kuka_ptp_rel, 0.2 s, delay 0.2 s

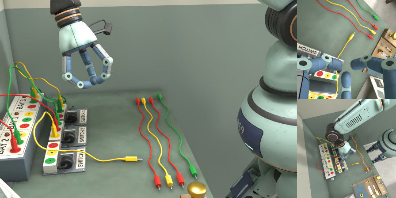R joints 7 32 86 15 75 -104, 466 6 179, -31 27 -91, 3 96 28, 17, tips 0 -17 132, 14 8 133, -15 8 132. Torso joints 273. Base. Camera 455 749 483, -14 -90 -42, -99 15 0

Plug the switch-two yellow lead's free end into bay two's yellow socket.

PTP_REL {A1 -3.00, A2 4.27, A3 -1.73, A4 -2.25, A5 0.73, A6 -1.13}
GRIP(17.0)
